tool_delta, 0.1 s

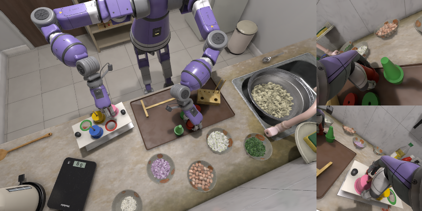R -246 712 335, 1 100 -2, 32 -2 -95, 60, tips 15 9 124, 24 84 125, 7 84 125, -10 40 66. L 155 814 284, 0 100 0, -76 0 65, 33, tips 15 -22 124, 23 -70 125, 6 -71 125, -10 -42 56. Base. Camera 855, -2 90 44, 100 2 0

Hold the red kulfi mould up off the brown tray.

R502501474500500500501t500500500i500500500r500500500 L496502474495505497485t503471491i498515496m500516494r500500500 B500500500
